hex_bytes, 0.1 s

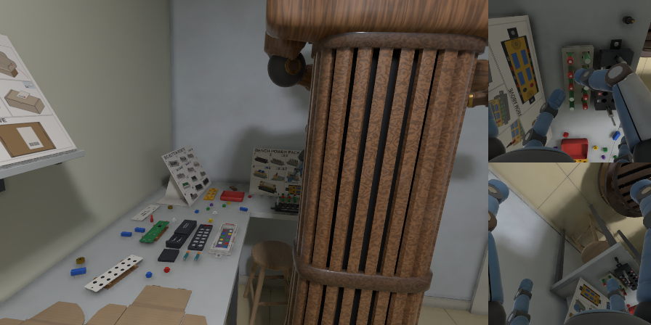R 751 266 1224, 0 100 0, -100 0 9, 195, tips 0 -110 179, 109 0 179, 0 109 179, -109 0 179. L 373 408 1404, 0 100 -1, 59 0 -81, 25, tips 0 23 179, 146 0 157, 0 -22 179, -146 0 157. Base. Camera 553, 1 23 97, 100 -4 0

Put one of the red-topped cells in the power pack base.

8008008008008008000008008008008008008008008008008008008008048058C3800800800DE2800800800800800800800800800800800800800800800
